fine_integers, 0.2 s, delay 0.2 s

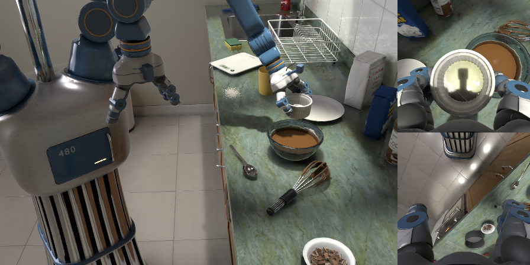R 441 77 332, 0 0 -100, 0 100 0, 115, tips 0 -72 116, 15 70 117, -15 70 117. L 402 629 134, 60 17 -78, 25 -97 -2, 80, tips 0 51 116, 15 -52 117, -15 -51 117. Camera 1100 -250 720, -69 49 -54, 59 80 -3
44054,7652,33212,4,-31410,-4,11460,0,-7162,11576,1530,7044,11744,-1530,7044,11744,40236,62879,13394,-28535,-3486,-9855,7970,0,5104,11571,1530,-5193,11688,-1512,-5058,11709

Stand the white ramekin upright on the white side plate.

44081,7614,33181,2,-31412,-2,11460,0,-7162,11576,1530,7043,11744,-1530,7043,11744,37687,70479,12487,-27504,-6241,-9953,6502,0,3664,11484,1466,-4005,11637,-1376,-3945,11639
